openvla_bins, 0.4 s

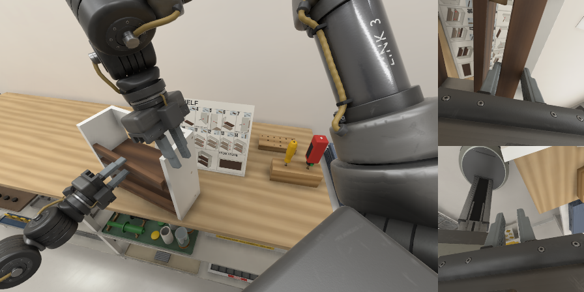R -81 23 379, 30 81 50, 49 -58 65, 22. L -286 61 556, 50 -63 59, -3 -70 -71, 35. Base. Head -33 42. Camera 632, 0 -74 -67

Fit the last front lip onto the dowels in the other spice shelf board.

128 128 128 128 128 128 52 132 123 133 128 117 120 58 128 128 128 128 128
